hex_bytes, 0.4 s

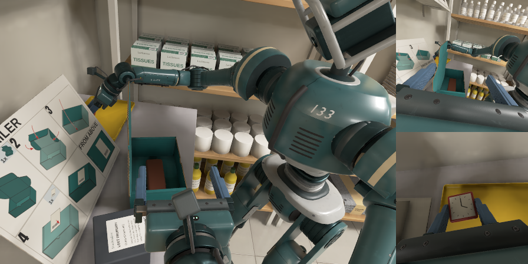R -342 523 786, -64 75 -15, -19 4 98, 55. L 9 299 291, -17 7 98, 99 4 17, 110. Base. Camera 590, 8 58 81, 99 -13 0

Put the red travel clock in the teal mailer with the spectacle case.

6636C5475A6C6F75CC97A800800800800800800000800800800
